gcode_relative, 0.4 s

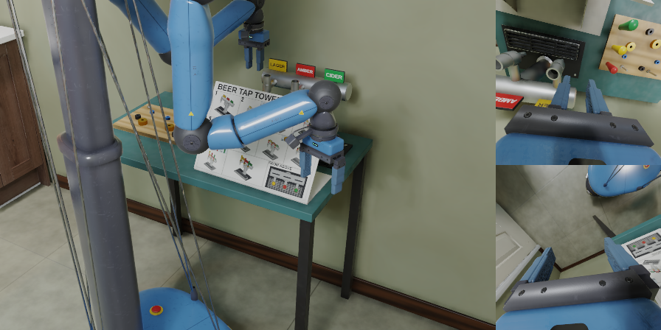R 290 -401 231, 1 -1 -100, 0 100 -1, 94. L 586 194 291, 3 0 -100, -35 94 -1, 32. Base. Camera -616 -1202 969, 55 66 -50, 76 -64 -1

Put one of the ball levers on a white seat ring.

T2 G91 G1 X-24.3 Y89.2 Z-52.8 A0.5 B0.3 C0.0 S31.7
